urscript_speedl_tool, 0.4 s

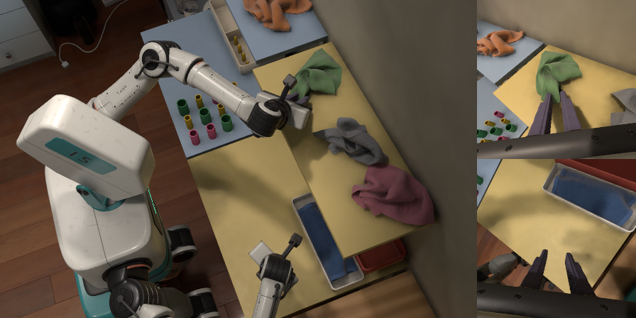R -30 1381 411, -6 93 36, 67 31 -68, 38. L 64 1130 766, 34 68 65, 89 0 -46, 18. Base. Camera 1515, -8 88 47, 100 9 0

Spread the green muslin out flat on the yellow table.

speedl(in_tool([0.000, 0.000, 0.000, 0.00, 0.00, 0.00]), a=5) # right
rq_move(178) # right
speedl(in_tool([-0.001, -0.008, -0.001, 0.00, 0.00, 0.00]), a=5) # left
rq_move(237) # left
set_base([0.000, 0.000, 0.000])
